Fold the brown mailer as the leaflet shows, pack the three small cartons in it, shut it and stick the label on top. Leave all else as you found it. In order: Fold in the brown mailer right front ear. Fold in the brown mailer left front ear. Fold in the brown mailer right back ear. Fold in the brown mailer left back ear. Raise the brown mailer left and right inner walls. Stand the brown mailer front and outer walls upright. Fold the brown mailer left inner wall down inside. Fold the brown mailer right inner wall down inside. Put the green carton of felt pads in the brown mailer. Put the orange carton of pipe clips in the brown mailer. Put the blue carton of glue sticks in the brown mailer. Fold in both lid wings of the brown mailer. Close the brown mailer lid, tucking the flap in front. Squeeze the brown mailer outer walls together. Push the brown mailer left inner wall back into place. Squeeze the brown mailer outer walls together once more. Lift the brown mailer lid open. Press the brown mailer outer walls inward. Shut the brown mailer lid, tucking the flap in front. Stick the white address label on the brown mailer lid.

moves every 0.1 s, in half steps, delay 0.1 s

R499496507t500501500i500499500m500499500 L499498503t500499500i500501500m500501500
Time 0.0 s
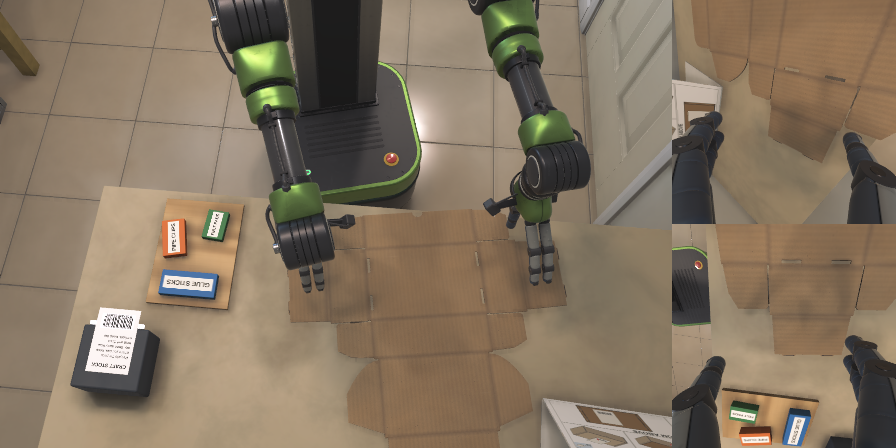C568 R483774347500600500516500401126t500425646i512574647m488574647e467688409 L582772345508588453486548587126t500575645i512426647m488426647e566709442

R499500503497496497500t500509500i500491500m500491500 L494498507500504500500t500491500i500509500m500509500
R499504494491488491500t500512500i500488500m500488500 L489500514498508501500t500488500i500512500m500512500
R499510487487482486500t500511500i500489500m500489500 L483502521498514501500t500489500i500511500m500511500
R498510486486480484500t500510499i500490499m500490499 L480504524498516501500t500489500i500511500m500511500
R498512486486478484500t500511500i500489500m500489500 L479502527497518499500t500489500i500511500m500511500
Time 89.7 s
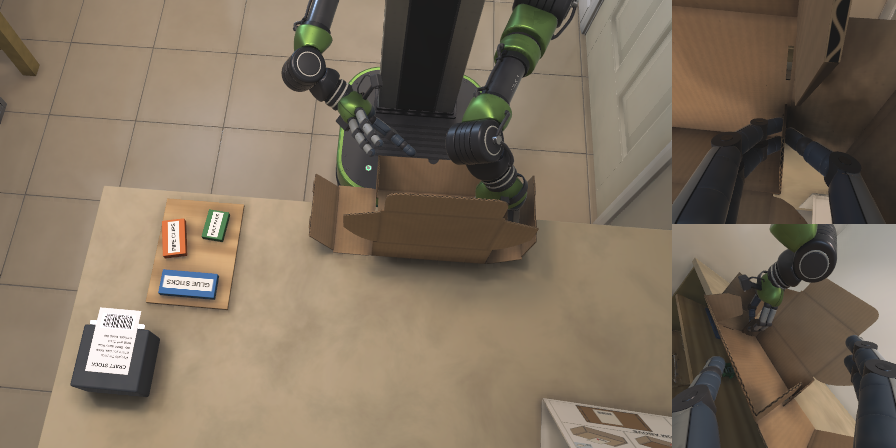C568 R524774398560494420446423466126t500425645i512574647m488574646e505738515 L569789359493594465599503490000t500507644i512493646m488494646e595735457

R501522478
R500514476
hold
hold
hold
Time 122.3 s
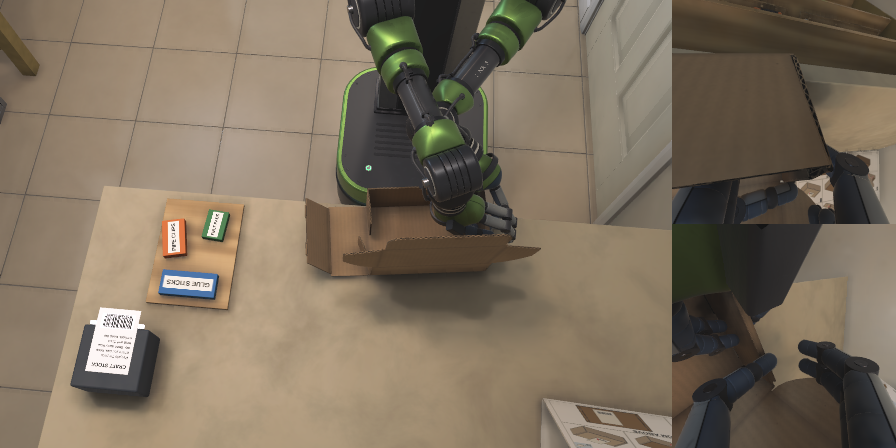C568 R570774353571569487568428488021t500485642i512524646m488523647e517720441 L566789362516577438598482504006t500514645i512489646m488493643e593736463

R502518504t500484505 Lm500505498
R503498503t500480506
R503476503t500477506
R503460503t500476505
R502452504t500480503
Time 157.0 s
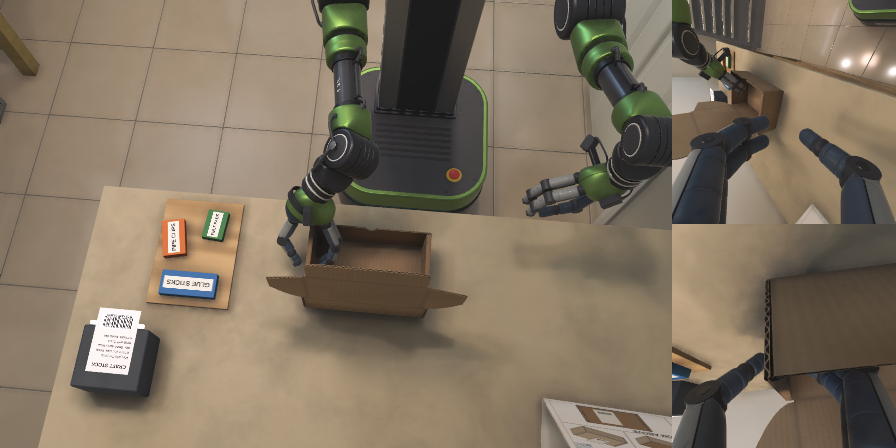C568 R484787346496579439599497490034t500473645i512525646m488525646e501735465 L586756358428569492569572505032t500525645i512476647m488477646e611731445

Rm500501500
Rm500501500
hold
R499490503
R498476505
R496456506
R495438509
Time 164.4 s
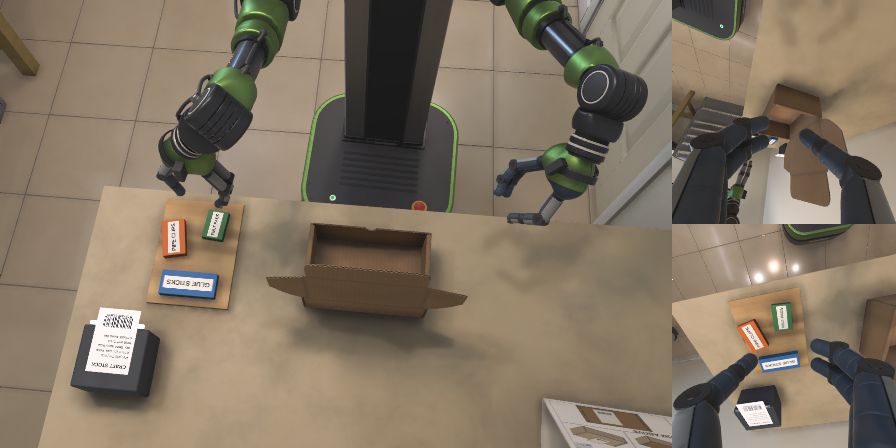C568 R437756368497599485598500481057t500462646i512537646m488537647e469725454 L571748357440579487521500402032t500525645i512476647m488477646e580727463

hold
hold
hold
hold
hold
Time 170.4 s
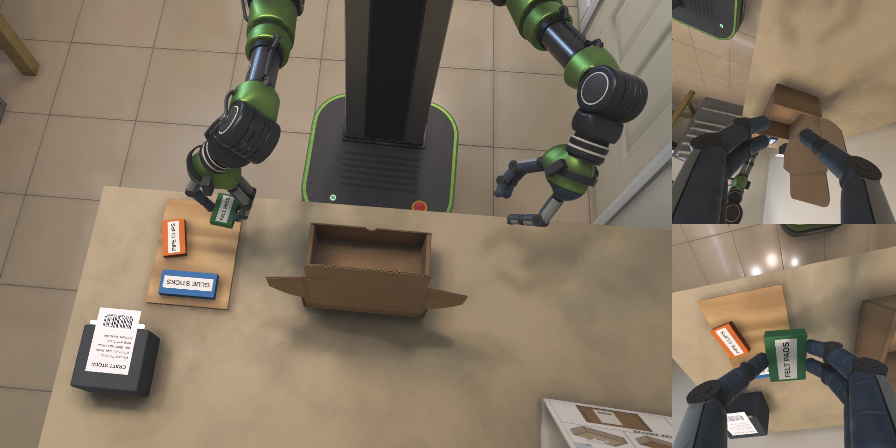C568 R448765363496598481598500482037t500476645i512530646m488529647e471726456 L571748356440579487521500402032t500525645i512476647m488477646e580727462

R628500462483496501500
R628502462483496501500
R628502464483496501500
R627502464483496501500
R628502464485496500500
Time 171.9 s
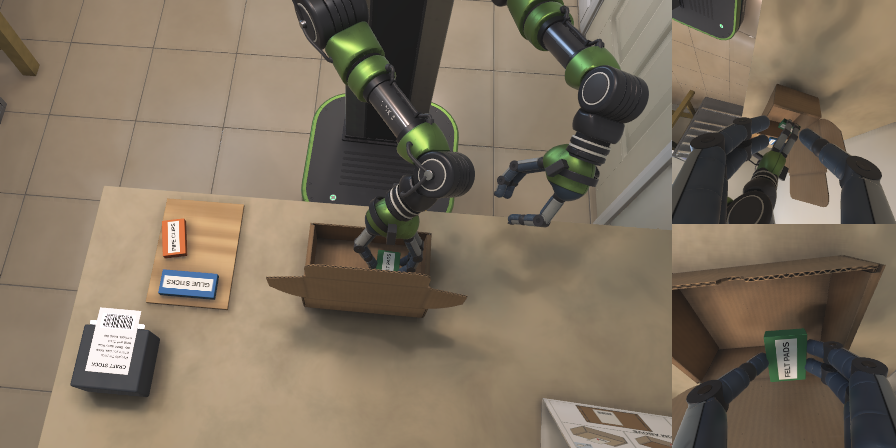C568 R520779339496595469599501490037t500476645i512530646m488529647e497712428 L571748356440579487521500402032t500525645i512476647m488477646e580727462

R498568501524500496500t500511497m500485496
R498556501518500496500
R496542502513500499500
R497532503510500498500
R497518503
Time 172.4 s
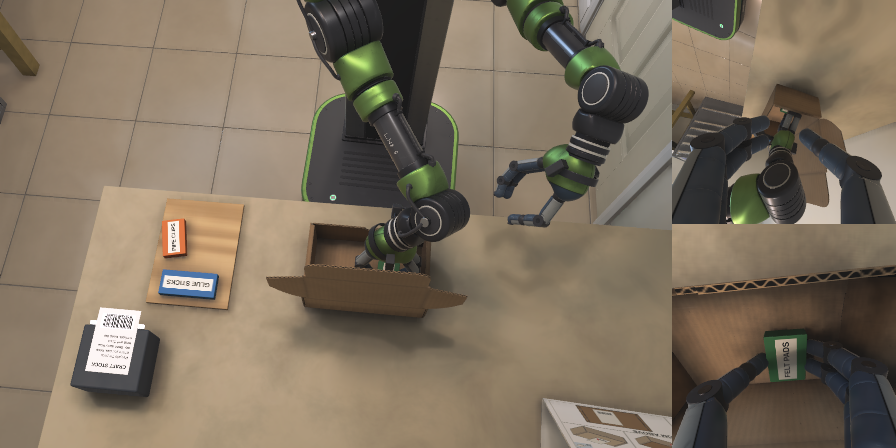C568 R520792339498599484599500490037t500476645i512530646m488529647e502703416 L571748356440579487521500402032t500525645i512476647m488477646e580727462

hold
hold
R497502503
hold
hold
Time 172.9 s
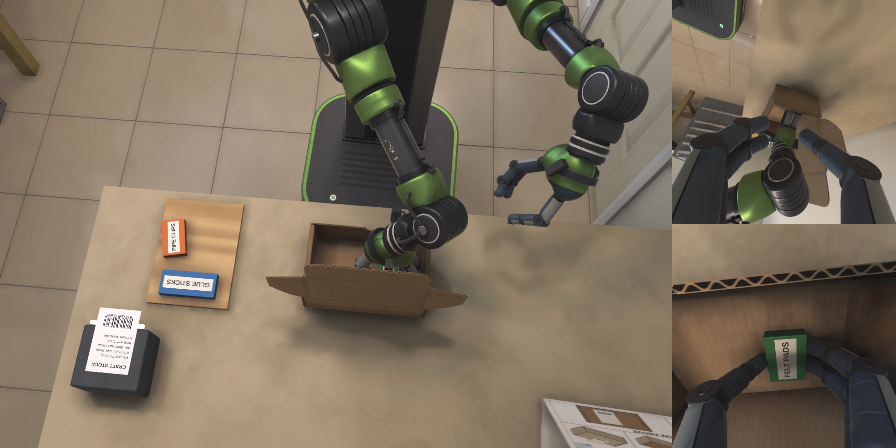C568 R520794339499599486599499490036t500475645i512530646m488529646e502702415 L571748357440579487521500402032t500525645i512476647m488477646e580727462

Rt500506499i500497500m500493499
Rt500501500i500500501m500500501
Rt500499500i500502500m500502500
Rt500498500i500503500m500503500
Rt500497499i500505500m500504499
Rt500489500i500510501m500507500
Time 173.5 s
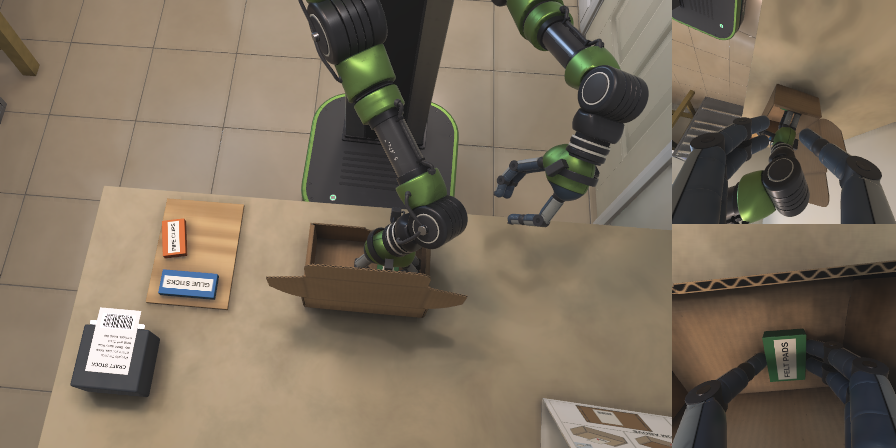C568 R520794339499599486599499490040t500473645i512531645m488531647e502702415 L571748356440579487521500402032t500525645i512476647m488477646e580727462

Rt500486500i500513501
Rt500490500i500515501
Rt500496500i500514501
Ri500512501
Rt500501500i500510501
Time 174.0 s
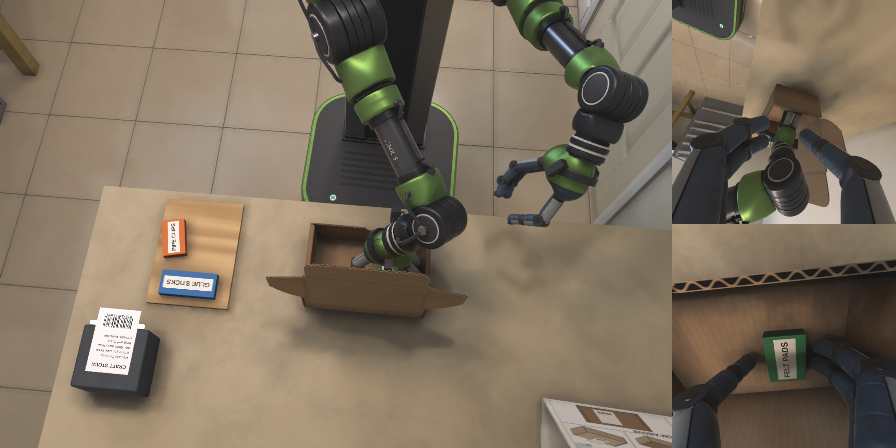C568 R520794339499599486599499490061t500461645i512540646m488537647e502702415 L571748356440579487521500402032t500525645i512476647m488477646e580727462

Ri500508501
R499492503496500502500i500507501
R500472504493500503500
R500444504484500503500i500504501
R499414507473500503500i500494500
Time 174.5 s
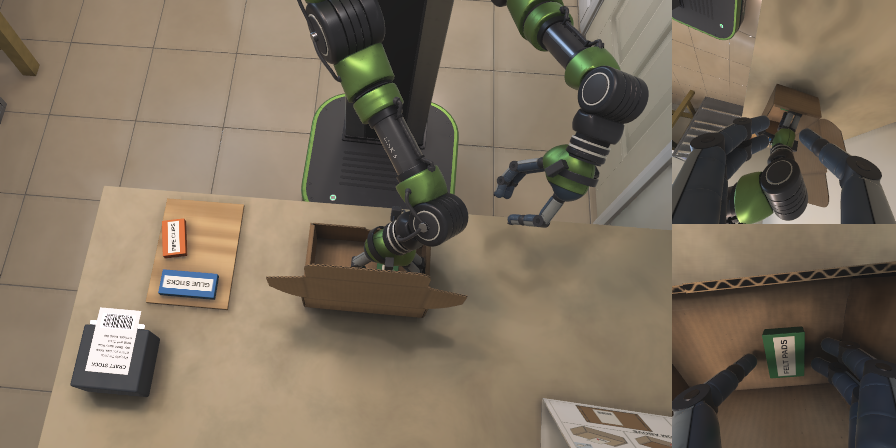C568 R520791339499599484599500490064t500461645i512549647m488537647e501703416 L571748356440579487521500402032t500525645i512476647m488477646e580727462

R496398511464500503500i500491500
R493390514458500504500i500490500
R473398517460498505500i500493500
R440414523469496503500
R406438530482496504500
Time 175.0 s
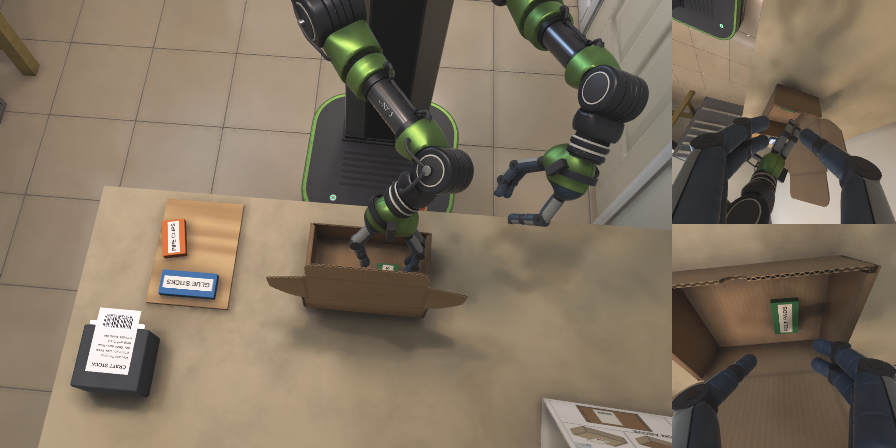C568 R517770340497591458600500491059t500461645i512538647m488537647e493718437 L571748357440579487521500402032t500525645i512476647m488477646e580727462

R381462534495494502500
R372480536505494502500
R368488538509494500500
R368492538512492501500
R368494538512492501500
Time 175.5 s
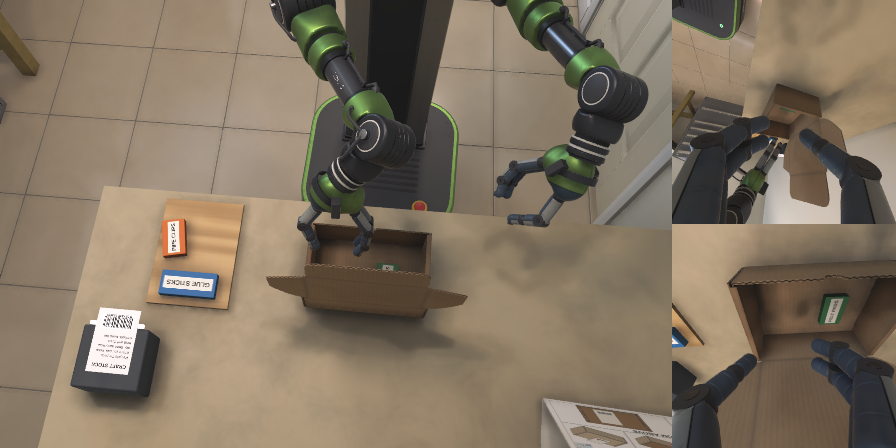C568 R494765347498591459600500495059t500461645i512538647m488537647e482723448 L571748356440579487521500402032t500525645i512476647m488477646e580727462

R369494535513492500500
R369494535513494500500
R370494533514494502500
R369496531514494502500
R368496529514492502500
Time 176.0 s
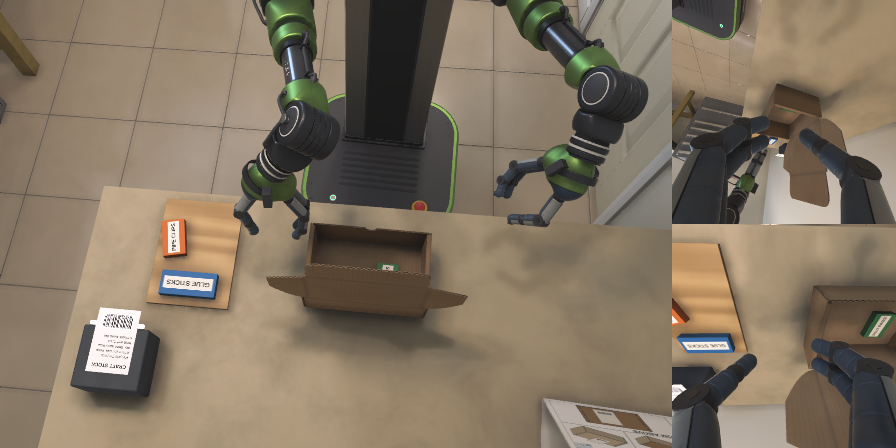C568 R464764354500595469600500502059t500461645i512538647m488537647e474726457 L571748356440579487521500402032t500525645i512476647m488477646e580727462

R368498525513492500500
R367498521512492501500
R367498517512492501500
R366502515514492502500
R368508514514494502500
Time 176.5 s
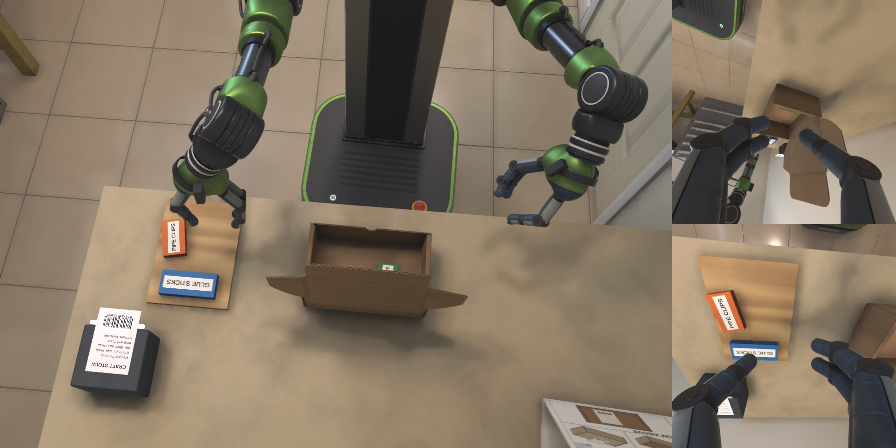C568 R439764358502597477600500507059t500461645i512538647m488537647e470726456 L571748356440579487521500402032t500525645i512476647m488477646e580727462

R379524513512494503500
R398550513510494502500
R427568509507496501500
R459576507
R482562504
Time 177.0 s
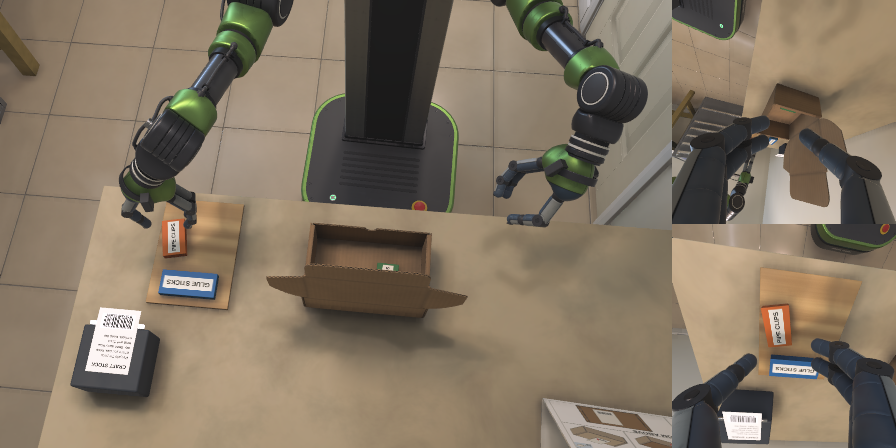C568 R417772361502599486599499512059t500461645i512538647m488537647e465725451 L570748356440579487521500402032t500525645i512476647m488477646e580727462

R495536502
hold
hold
hold
R501500502
R501504502t500499501i500501500m500501500
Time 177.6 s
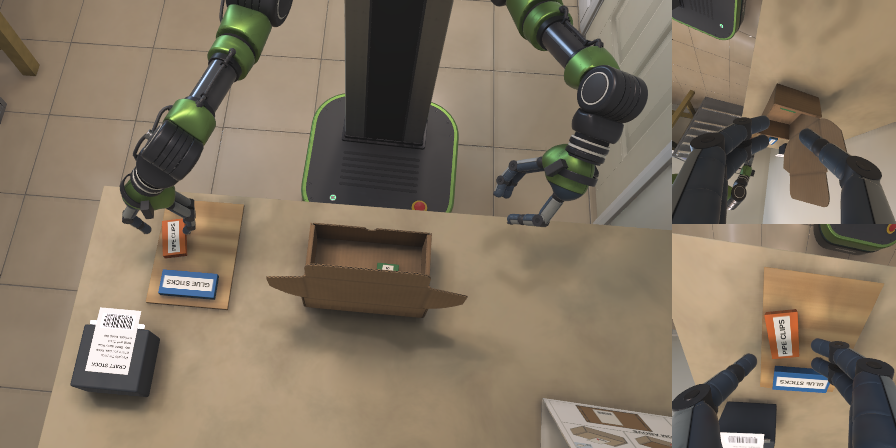C568 R416779361502599486599500511059t500461645i512538647m488537647e464724451 L571748356440579487521500402032t500525645i512476647m488477646e580727462

R501522502
R501544502t500499500
R500556500
R500556500
R500548500
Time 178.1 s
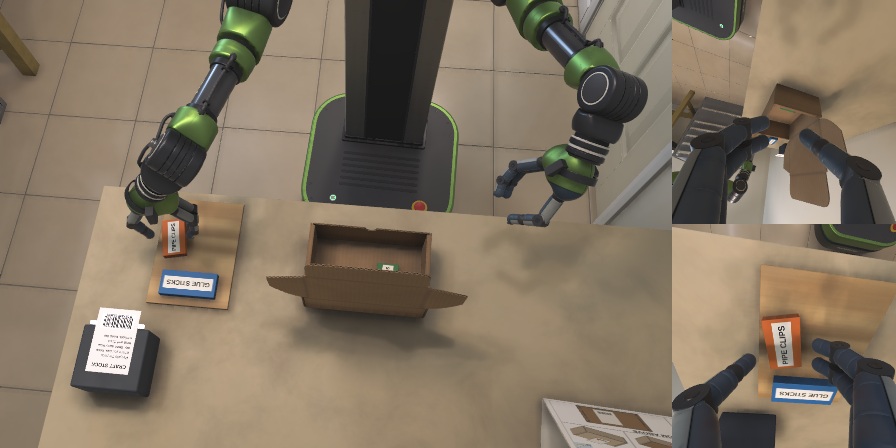C568 R416786361502599486599500511060t500460645i512538647m488538647e464724451 L571748356440579487521500402032t500525645i512476647m488477646e580727462

R501540502
R501526502
hold
hold
hold
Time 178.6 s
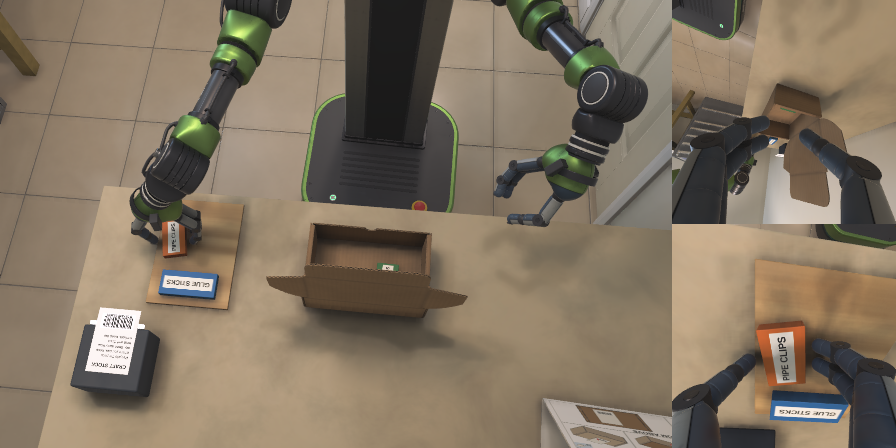C568 R416792360502599486599500512061t500460645i512538647m488538647e464724450 L571748357440579487521500402032t500525645i512476647m488477646e580727462

hold
Rt500504500i500496500m500496500
Rt500505500i500495500m500495500
Rt500505500m500495500
Rt500505500m500495500
Rt500505500i500495500m500495500
Rt500505500m500495500
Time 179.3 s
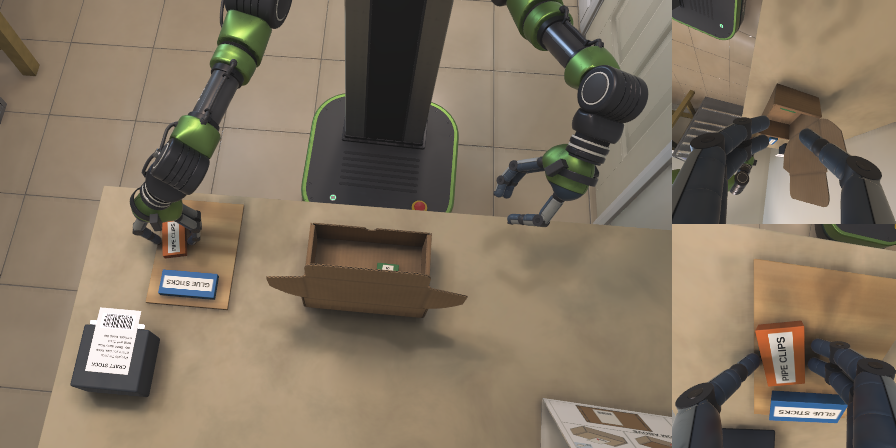C568 R416792360502599486599499512052t500466645i512537646m488533647e463724450 L571748357440579487521500402032t500525645i512476647m488477646e580727462

Rt500505500i500500501m500494500
Rt500505500i500500501m500494500
Rt500502499i500498500m500498499
Rt500507498i500493499m500494498
Rt500511497i500489499m500490497
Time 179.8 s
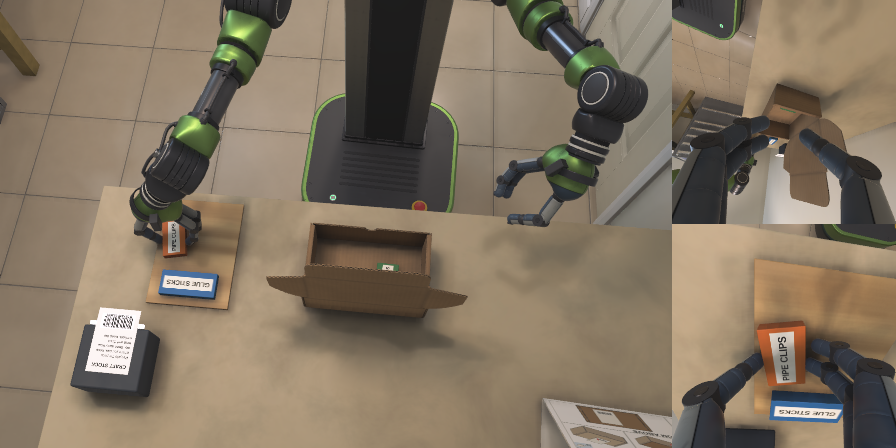C568 R416792360502599486599499512046t500470646i512538647m488529647e463724450 L571748357440579487521500402032t500525645i512476647m488477646e580727462

Rt500512497i500488499m500488497
Rt500512497m500486497
Rt500512497i500495500m500485497
hold
Rm500484496
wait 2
R500484504
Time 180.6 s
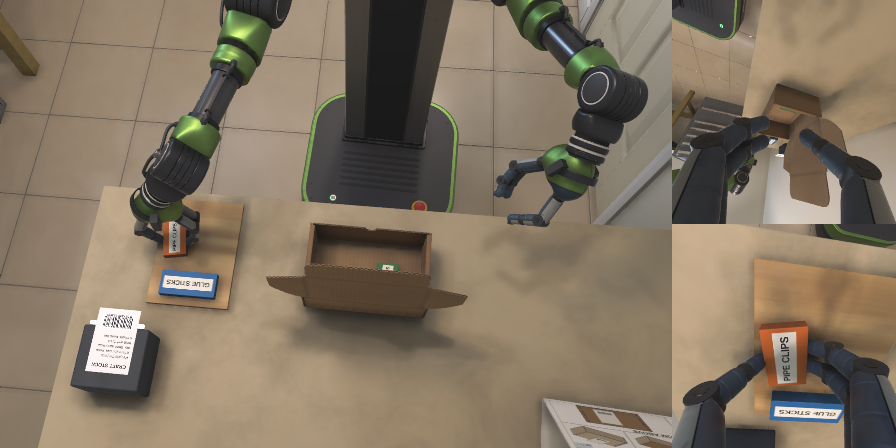C568 R416792360502599486599500511040t500473645i512531646m488530647e463724450 L571748357440579487521500402032t500525645i512476647m488477646e580727462

R500462504
R499430503
R501406502
R509386500
R522380501498502501500
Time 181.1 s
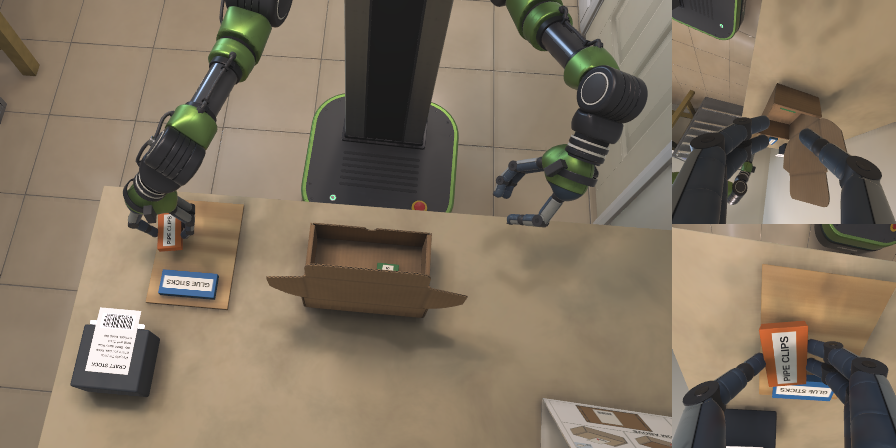C568 R416778360502599486599500511040t500473645i512531646m488529647e464724451 L570748356440579487521500402032t500525645i512476647m488477646e580727462

R554398498494504501500
R588426495489506500500
R615458492487508500500
R628478492484510499500
R632492491484510499500
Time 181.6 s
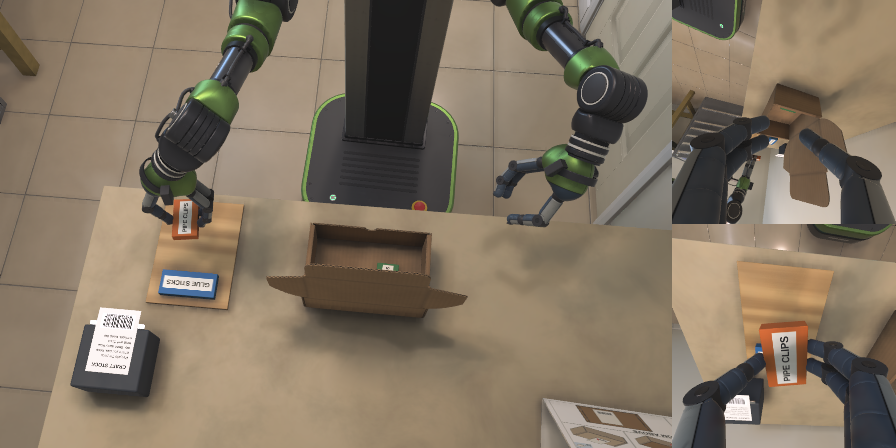C568 R431764359500598479600501508040t500473645i512531646m488529647e467725454 L570748356440579487521500402032t500525645i512476647m488477646e580727462

R634498490482510499500
R634500485482510499500
R632502482481508498500
R632502475483508497500
R630504472484508499500
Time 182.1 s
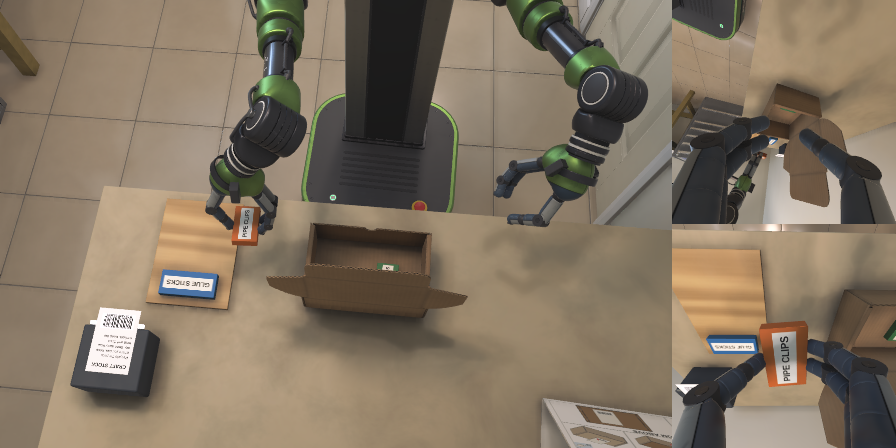C568 R459764355498594467600502500040t500473645i512531646m488529647e472726459 L571748356440579487521500402032t500525645i512476647m488477646e580727462

R630504467484508499500
R628504464484508499500
R628506462486508498500
R626510463488508499500
R618528464497508497500
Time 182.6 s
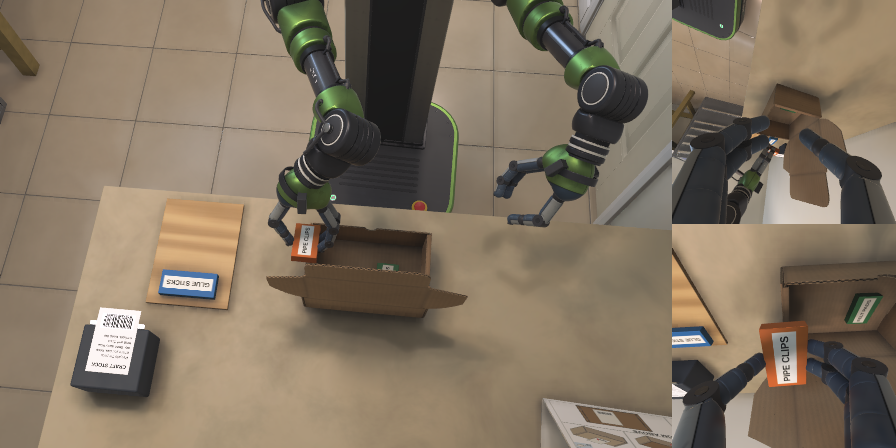C568 R485765347496590457600501494040t500473645i512531646m488529647e478725453 L571748356440579487521500402032t500525645i512476647m488477646e580727462

R603548466509506496500
R570572475524504496500
R537586485535502495500
R512590492538502496500
R501584497533500496500
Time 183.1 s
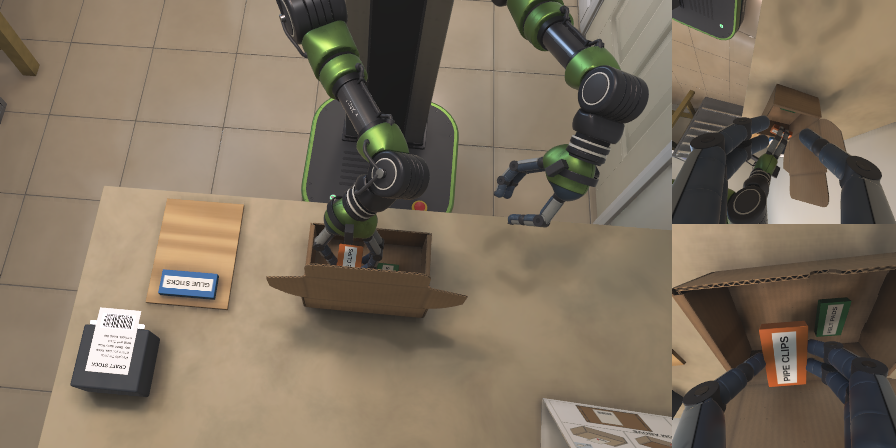C568 R502778341496595468599501490040t500473645i512531646m488529647e487720438 L571748356440579487521500402032t500525645i512476647m488477646e580727462

R498570501524500496500
R497556503518500496500
R498542501513500499500
R498532501510500498500
R498520501
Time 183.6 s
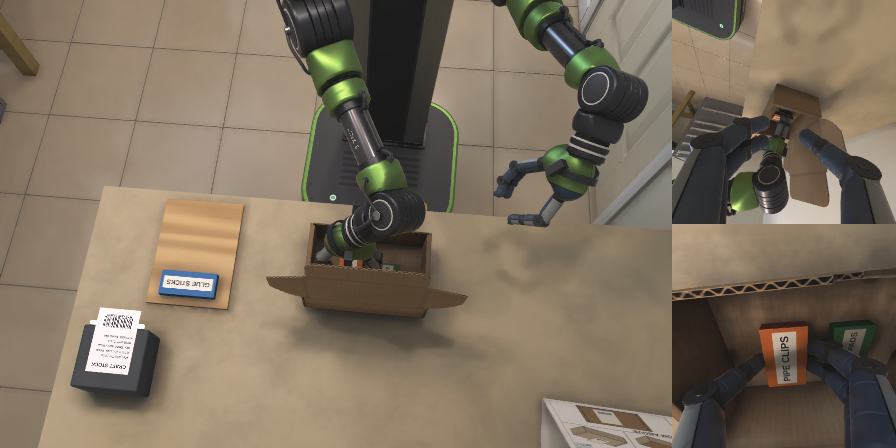C568 R502792341498599484599500489040t500473645i512531646m488529647e490713426 L571748356440579487521500402032t500525645i512476647m488477646e580727462

hold
hold
hold
hold
Rt500506499i500497500m500492499
Rt500499500i500499500m500499500
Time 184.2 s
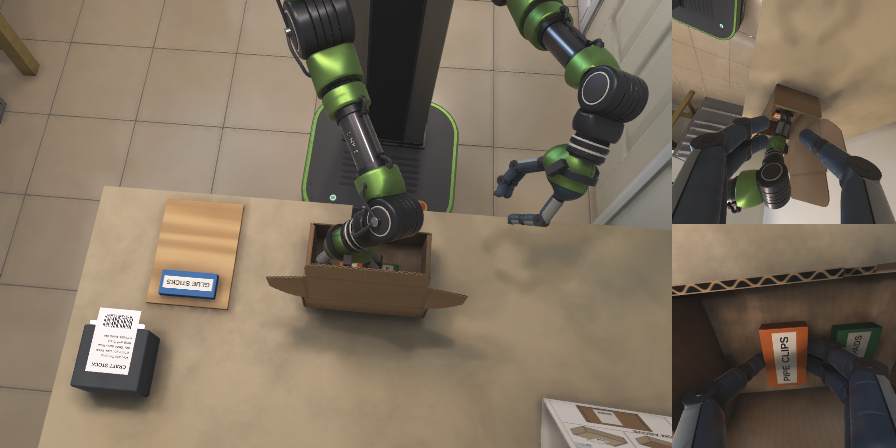C568 R502794341499599486599499489040t500473645i512531646m488529647e491712424 L571748357440579487521500402032t500525645i512476647m488477646e580727462

Rt500499500i500502500m500502500
Rt500498500i500503500m500503500
Rt500497500i500505501m500504500
Rt500491500i500510501m500507500
Rt500482500i500521500m500515499
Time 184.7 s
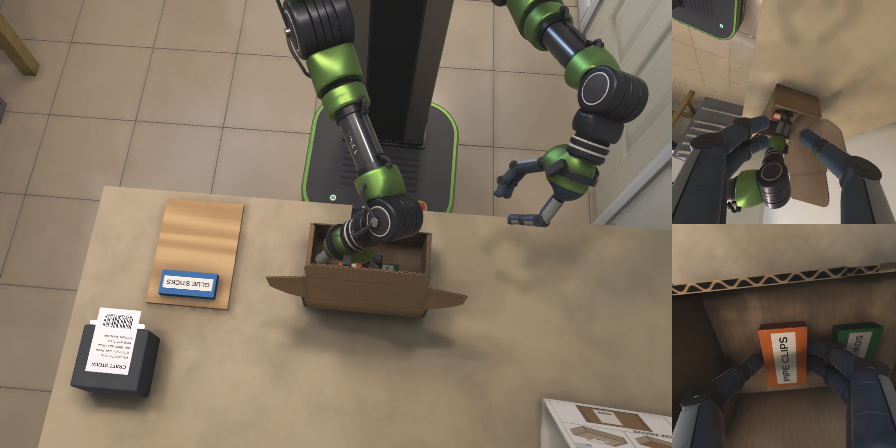C568 R502794341499599486599499489048t500468645i512532646m488534647e491712424 L571748356440579487521500402032t500525645i512476647m488477646e580727462

Rt500476500i500531499m500521499
Rt500473500i500543496m500525499
R500502504t500471499i500540494m500521500
Rt500476498i500526495m500514500
Rt500483497i500502501m500510500
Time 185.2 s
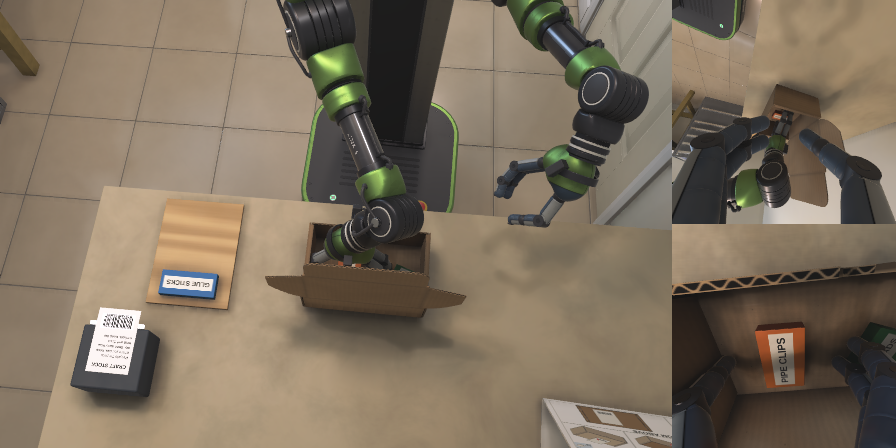C568 R502794341499599486599500490126t500430646i512581642m488565647e491712424 L571748356440579487521500402032t500525645i512476647m488477646e580727462

Rt500490497i500492504
Ri500491503
Ri500494502
Rt500499500
R498488501498500501500t500505502i500497501m500498500
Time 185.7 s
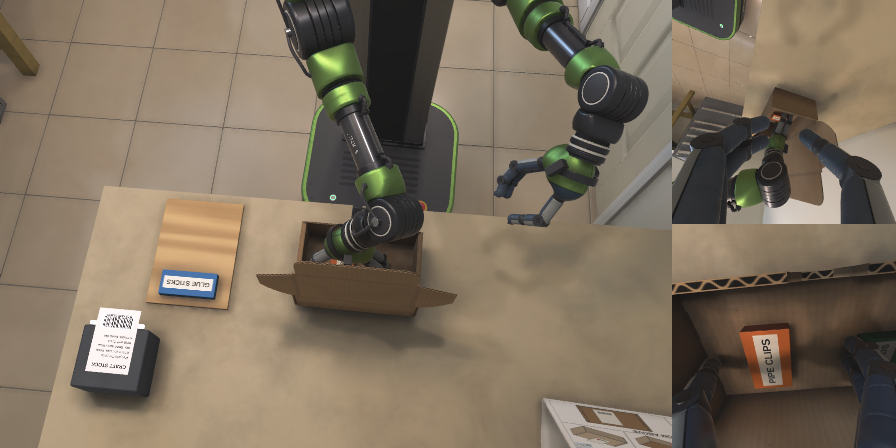C568 R502794341499599486599500490126t500421643i512572646m488570647e491712424 L571748356440579487521500402032t500525645i512476647m488477646e580727462

R499470503492500501500t500512505i500494502m500494502
R500444504484500503500t500517506i500490503m500490503
R499420507475500503500t500515504i500490502m500490502
R497402508467500504500t500497499i500502499m500503499
R496396511460500505500t500492497i500507498m500508498
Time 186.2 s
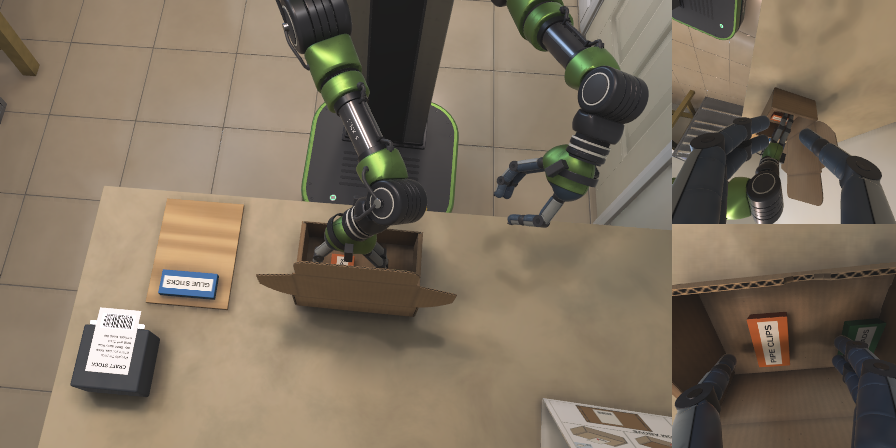C568 R502782341497596474599500490107t500437649i512562649m488561649e488717433 L571748356440579487521500402032t500525645i512476647m488477646e580727462

R480400514462500504500
R448414517469500503500t500497498
R414434519
R389458522496500500500
R378476522506500499500
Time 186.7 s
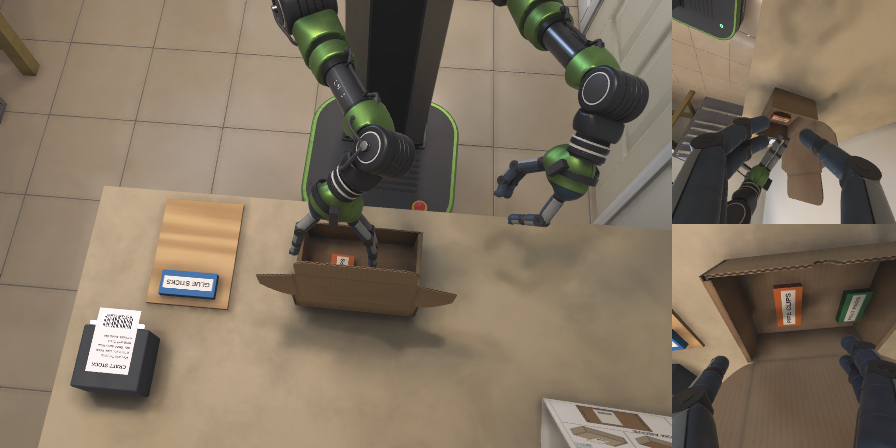C568 R493766343495590456599500490123t500429646i512569647m488569647e483723445 L571748357440579487521500402032t500525645i512476647m488477646e580727462

R372486523513500499500
R370490519517500499500
R371492517517500499500
R372494508517500499500
R371496497518502501500
